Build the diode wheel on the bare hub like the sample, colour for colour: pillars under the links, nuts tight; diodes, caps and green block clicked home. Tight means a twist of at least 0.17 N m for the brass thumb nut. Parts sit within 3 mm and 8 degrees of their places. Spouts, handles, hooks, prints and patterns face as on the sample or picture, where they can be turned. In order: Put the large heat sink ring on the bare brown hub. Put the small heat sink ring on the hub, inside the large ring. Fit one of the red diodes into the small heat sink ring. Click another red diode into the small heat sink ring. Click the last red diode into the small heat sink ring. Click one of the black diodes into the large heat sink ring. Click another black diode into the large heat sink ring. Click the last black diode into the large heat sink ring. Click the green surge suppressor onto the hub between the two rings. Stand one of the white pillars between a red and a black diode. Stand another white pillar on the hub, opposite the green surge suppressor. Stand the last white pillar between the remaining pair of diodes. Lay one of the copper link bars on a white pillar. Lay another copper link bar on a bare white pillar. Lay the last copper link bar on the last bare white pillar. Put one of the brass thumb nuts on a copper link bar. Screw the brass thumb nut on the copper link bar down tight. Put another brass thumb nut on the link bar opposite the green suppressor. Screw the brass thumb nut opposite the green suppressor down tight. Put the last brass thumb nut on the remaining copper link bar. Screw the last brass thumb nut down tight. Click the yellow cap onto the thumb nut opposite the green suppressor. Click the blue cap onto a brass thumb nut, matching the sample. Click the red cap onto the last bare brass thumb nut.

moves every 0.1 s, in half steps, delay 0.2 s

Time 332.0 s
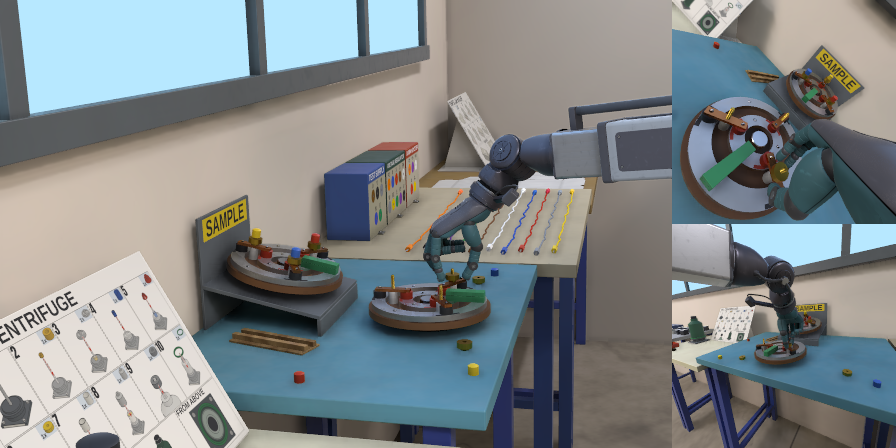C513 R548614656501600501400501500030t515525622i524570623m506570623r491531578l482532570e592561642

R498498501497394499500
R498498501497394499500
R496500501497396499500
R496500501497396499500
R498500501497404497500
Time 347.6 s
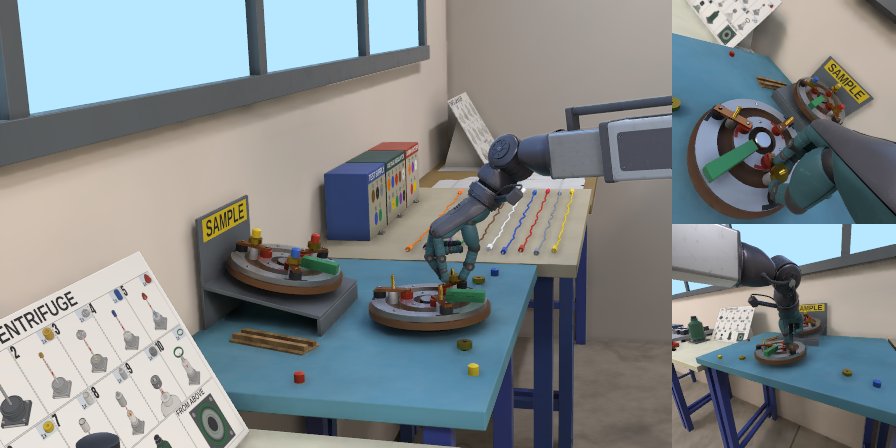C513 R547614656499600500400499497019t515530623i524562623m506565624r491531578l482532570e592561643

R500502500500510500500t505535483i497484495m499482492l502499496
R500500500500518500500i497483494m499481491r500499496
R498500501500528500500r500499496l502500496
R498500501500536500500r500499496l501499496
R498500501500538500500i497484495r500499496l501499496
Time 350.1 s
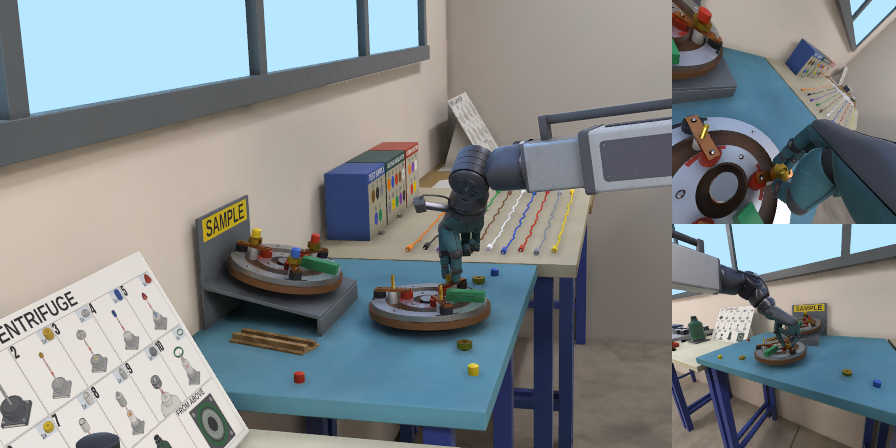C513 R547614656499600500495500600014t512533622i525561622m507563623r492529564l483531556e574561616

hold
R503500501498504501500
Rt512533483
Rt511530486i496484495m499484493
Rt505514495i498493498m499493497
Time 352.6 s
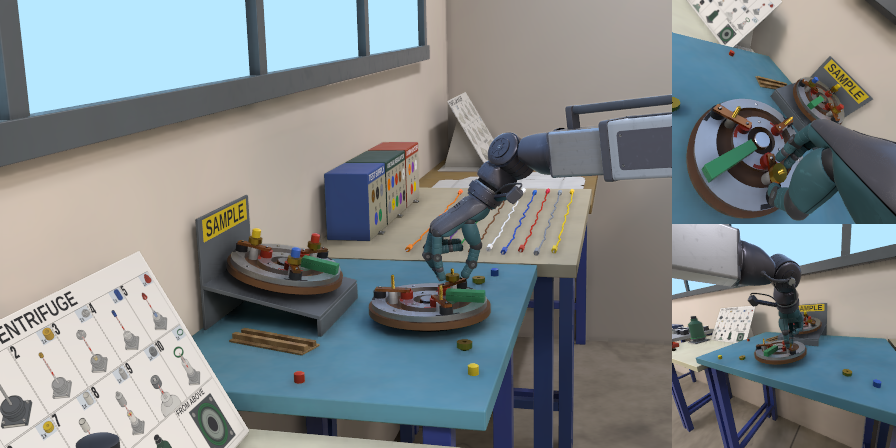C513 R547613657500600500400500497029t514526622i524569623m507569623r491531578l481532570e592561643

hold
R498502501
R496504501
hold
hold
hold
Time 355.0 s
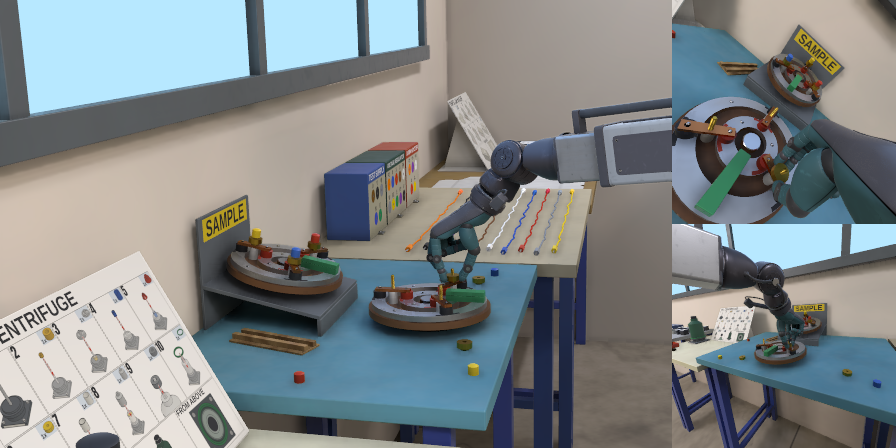C513 R547615657499600499407500537015t510531621i524561622m506562622r492529568l483530559e592562633

R500500500500536500500t514531485
R500500500500536500500
R498500501499536498500
R498500501499536498500t516530485m498482491r500501498
R500500500500538500500
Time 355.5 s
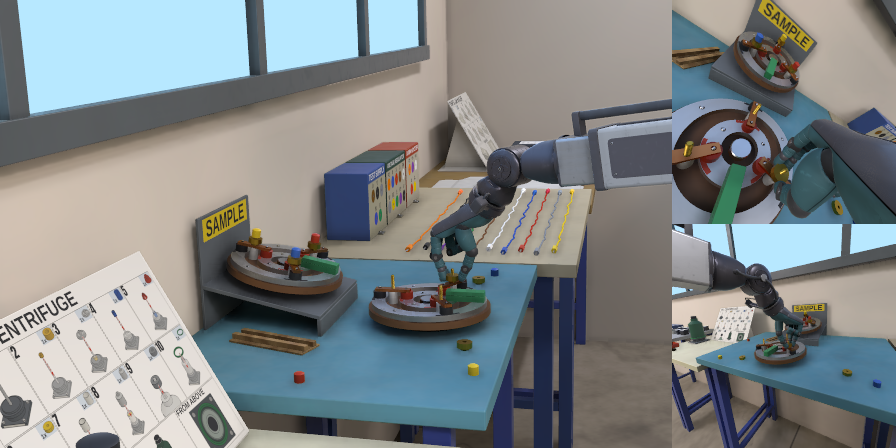C513 R547615657499600500424499566014t508532621i524560622m508562623r492528565l483531556e590562625

R500500500500538500500t518531484m497481490
R498500501500536500500
R497500499499538498500t519531484m494480490
R497500499499538498500t520532483m494479489
R497500499500536500500
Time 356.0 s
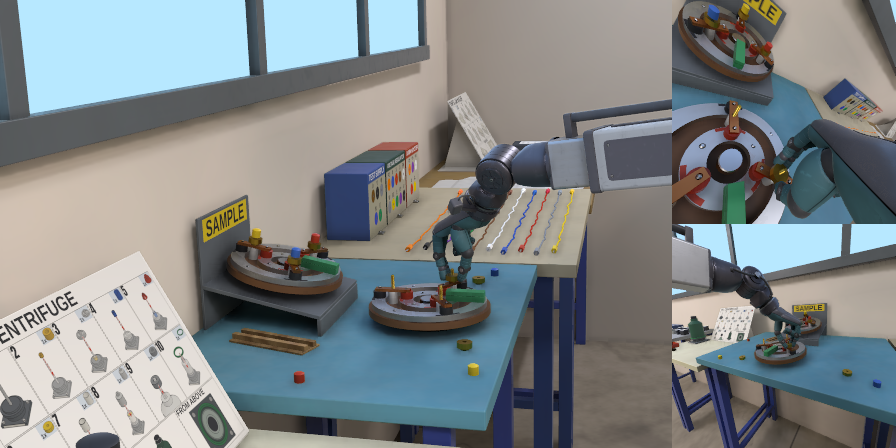C513 R547615657499600500450500587014t507532621i524560622m511562623r492529564l483531556e585562620

R497500499500522500500t522532483
Ri497484495m500488494
hold
R493500498498502501500i496482494m500492496
R491500497
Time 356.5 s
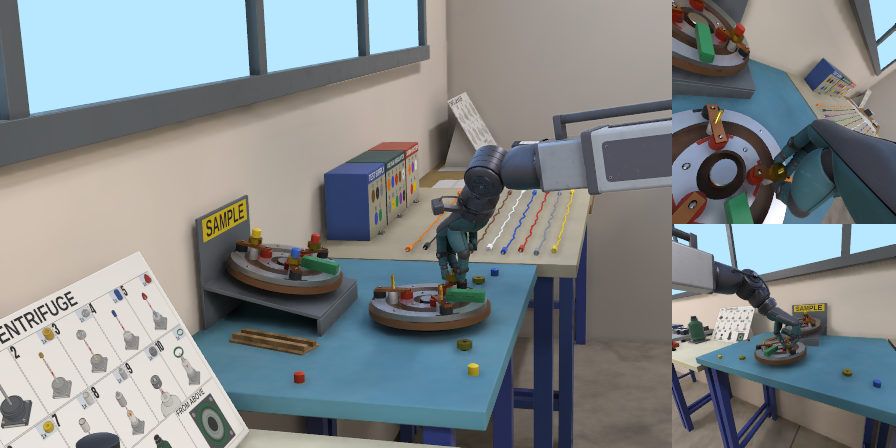C513 R548615657500600500471499596011t509533620i524562622m505556620r492529564l483531556e580562618

Rt515524489i497485495m500493497
Rt506508498i500495499m501499500r500500499
Rt500499500i502500500m501501500r500499500
R489500497m500501500r499500500
Rt501500500i501501500m500501500r500500499
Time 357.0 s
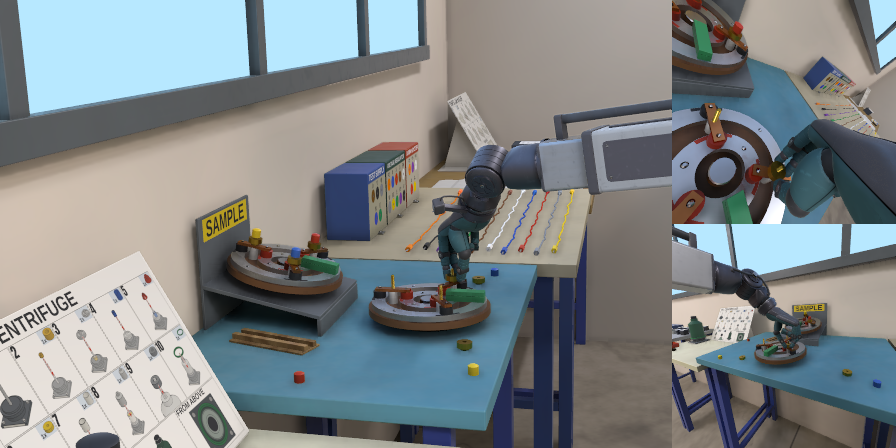C513 R548615657500600500472500596011t510533620i523563623m505556621r492529564l483531556e580562618

Rt502500500r500500499
Rt503499499i500503500m501502499
Rt504494500i500507500m501508500r500500503l500500502
Rt506491500i499509500m501513500l499500508
Rt504494501i499506500m501513501r499502509l499500506
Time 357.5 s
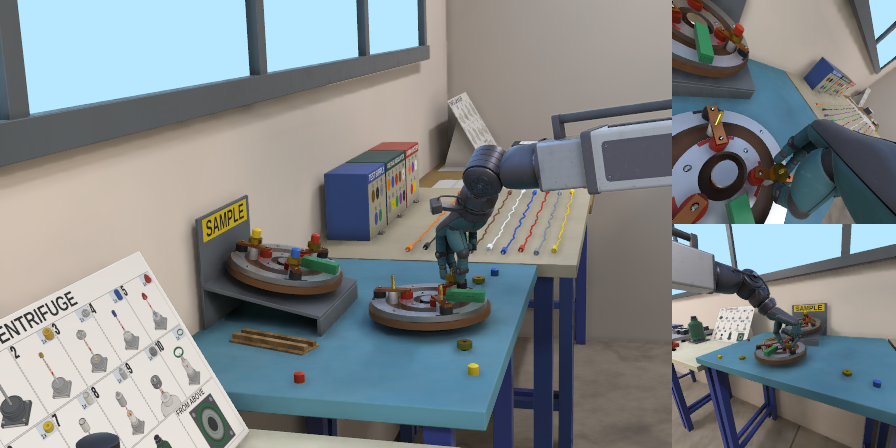C513 R547615657499600500472500596018t509529621i525565623m505560622r493529565l483531556e579562617

Rt502498501i499502500m500506501l499501509
Rm500500501r499501505
Rr500501503l500501503
R498494501r500501503l500501502
R497484499500498500500l500501502
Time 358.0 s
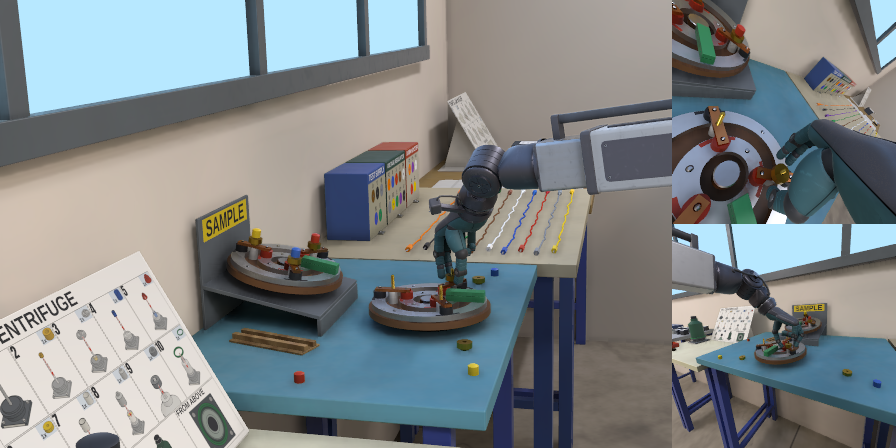C513 R547615657499600500472500596036t515522622i524573623m506574623r492530574l482531567e579562618

R494474494500492500500l500501503
R487470485499482498500r500500501
R479472473499470498500
R471474461500456500500
R466480448500442500500
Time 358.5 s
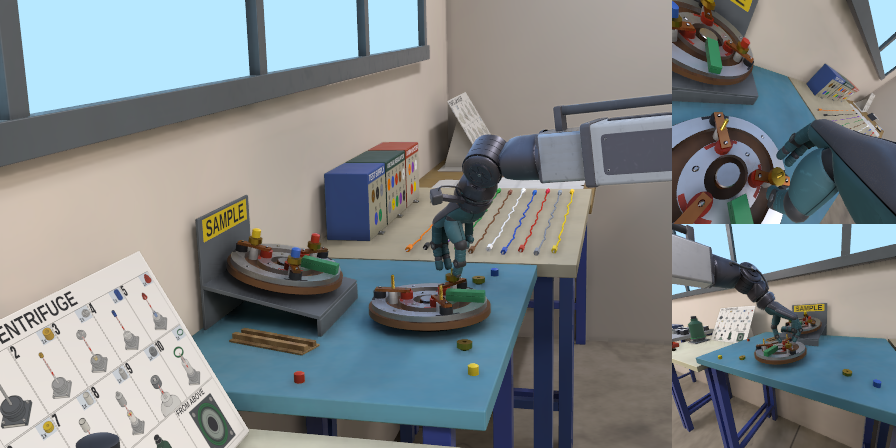C513 R546610655500600500465500594035t515522622i524573623m506572623r492531578l482532570e580557617

R466488440498432501500
R473494435498426501500
R479498435499424503500
R487500435499424503500
R495504432498426501500
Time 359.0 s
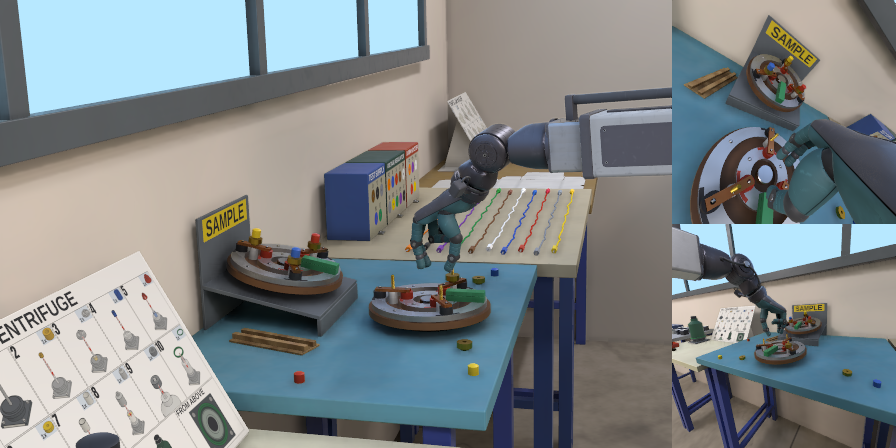C513 R538605640501600500421501561035t515522622i524573623m506572623r492531578l482532570e583553613

R503508432498426501500
R512512433498424501500
R520518432498424501500
R525526435496428499500
R526534445496440499500
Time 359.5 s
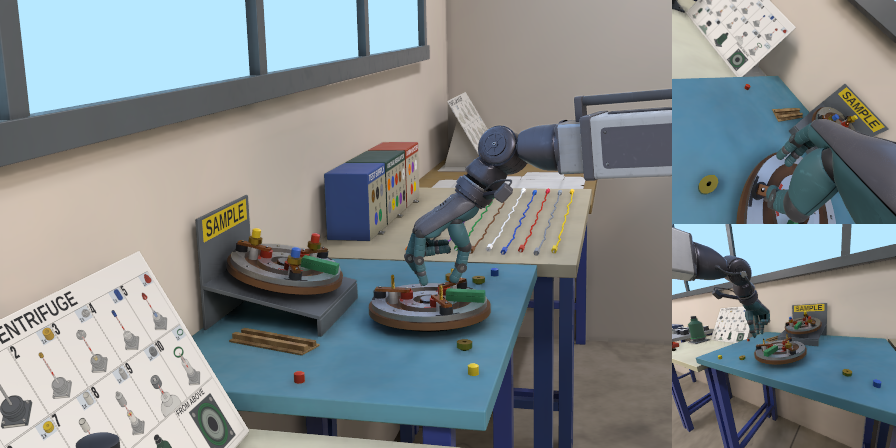C513 R537606623500600501400500502035t515522622i524573623m506572623r492531578l482532570e586554613

R524540458497454499500
R519542473497470499500
R510538486497484499500
R504530494
R500520500500498500500
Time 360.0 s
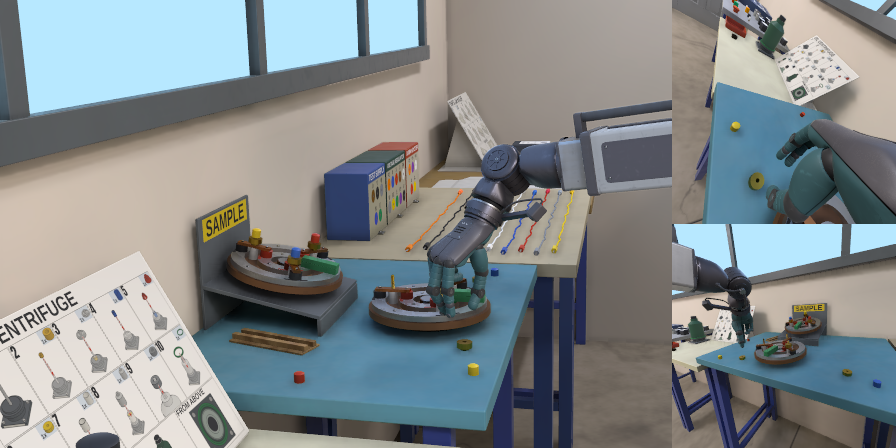C513 R544615608499600500415500447035t515522622i524573623m506572623r492531578l482532570e587562612

R500512500
R498508501
hold
hold
hold
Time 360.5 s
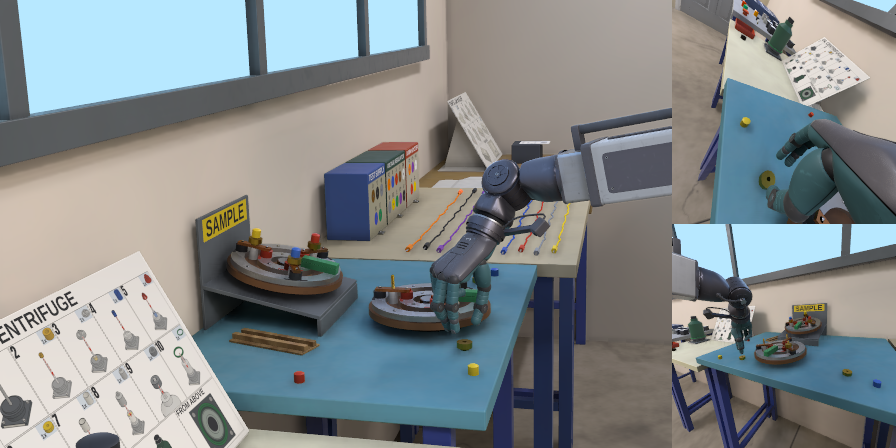C513 R545620607499600500417499445035t515522622i524573623m506572623r492531578l482532570e587566612

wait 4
R501498502
hold
hold
hold
R498508501
R501516502
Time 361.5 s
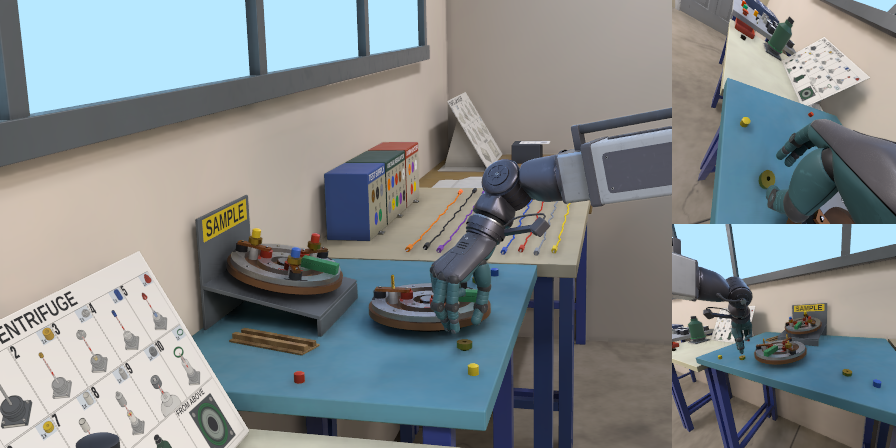C513 R545620607500600500417499445035t515522622i524573623m506572623r492531578l482532570e587566612

R501524502499498498500
R501530502
R500528500
R500520500
R498514501
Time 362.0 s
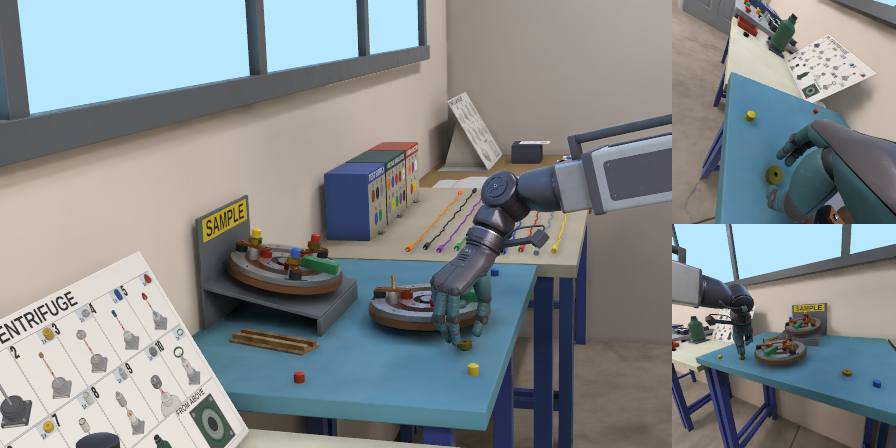C513 R545626607500600500417500444035t515522622i524573623m506572623r492531578l482532570e586570613

R498510501
hold
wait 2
R499500503t500503500i500497500m500497500
Rt500505500i500496500m500495500
Ri500496500m500495500
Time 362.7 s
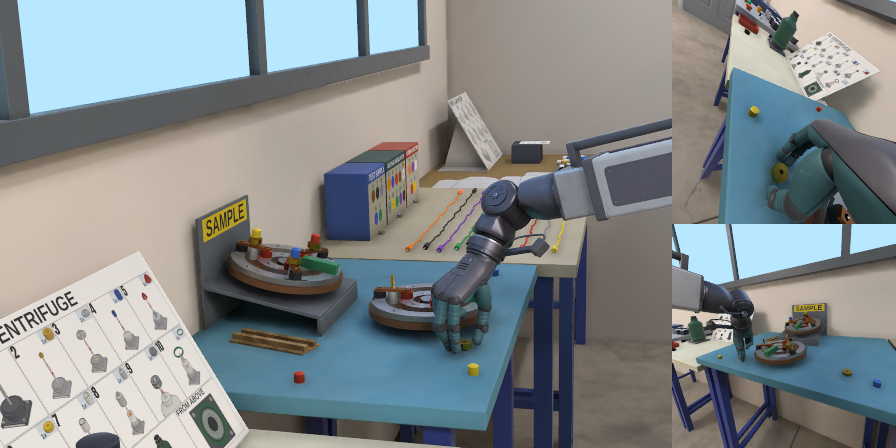C513 R545629607500600500417500444035t515522622i524573623m506572623r492531578l482532570e586572613

Rt500504500i500496500m500495500
Rt500504500i500496500m500495500
Rt500504500i500495500m500495500
Rt500504500i500495500m500495500
Rt500499500i500495499m500500499
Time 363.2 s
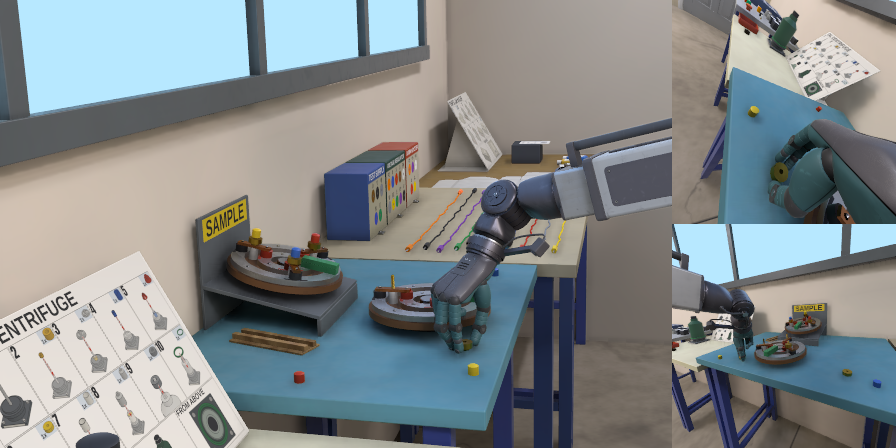C513 R545629607500600500417500444022t515528622i524567623m506565623r492531578l482532570e586572613

Ri500495499m500501500
Rt501508498i500498500m500496499r500500499
Rt502516495i499496499m500492497r500499496l501499497
Rt501513496i499497499m500494498l502499496
Ri499495499m500493498r500499496
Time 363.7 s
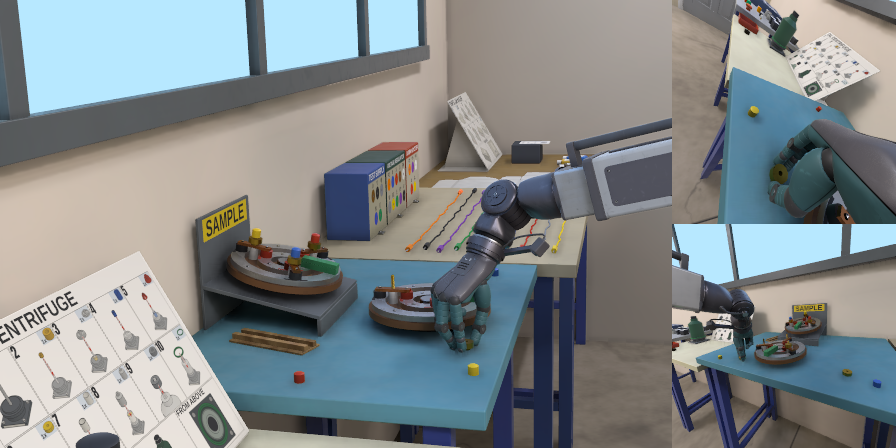C513 R545629607500600500417500444019t515528622i524562623m506563623r492531578l482532570e586572613

R498498501t501512496i499493498m499492497r500499496l502500496
R498496501r500499496l501499496
R500492500t501513496r500499496l501499496
R501484502r500499496l501499496
R499474503t501514496r500499496l501500497
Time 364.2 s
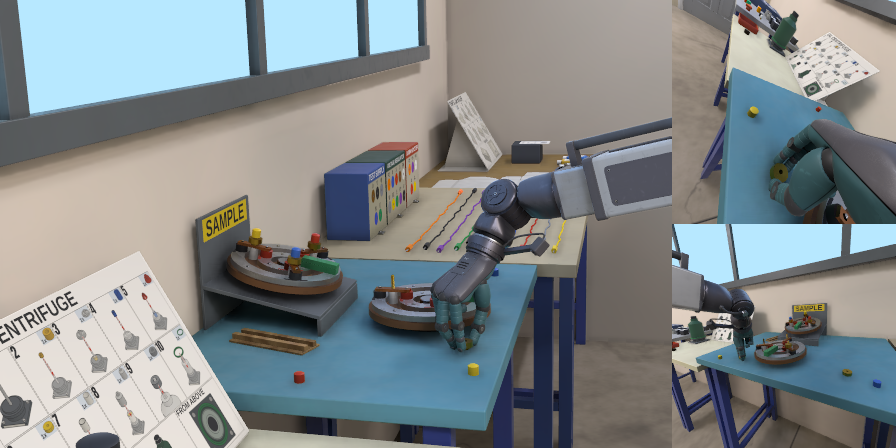C513 R545628607500600500417500444016t515531622i524562623m506562623r492530572l483531564e586572613

R496458506500498500500t501514495r500499496l500500497
R491442511500494500500t501515495r500499496
R483432526500484500500i498493499m500492497r500500496l500501498
R473430547500470500500t502516494i498492498m500491496
R460436570498456501500t502517494i498491498
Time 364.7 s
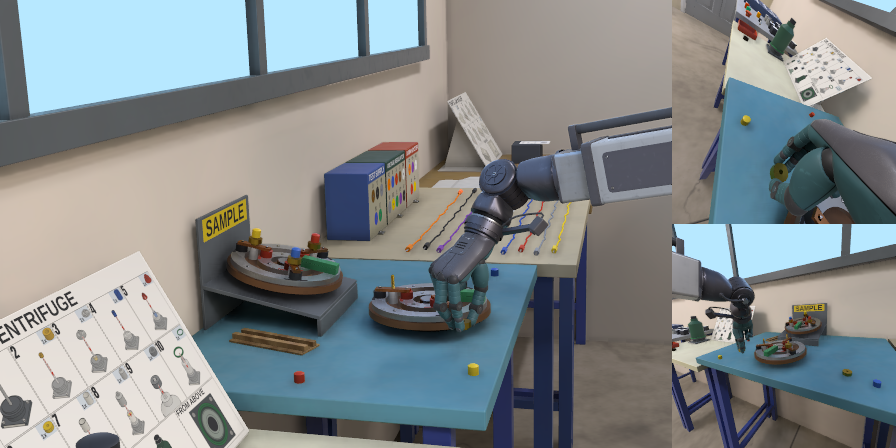C513 R545618608500600500418500442016t515531622i524562622m506562623r492528567l483530558e585564614

R447446591499444498500r500501498
R442462605499436498500
R436478609500432500500
R440490601500436500500
R450500586499446498500
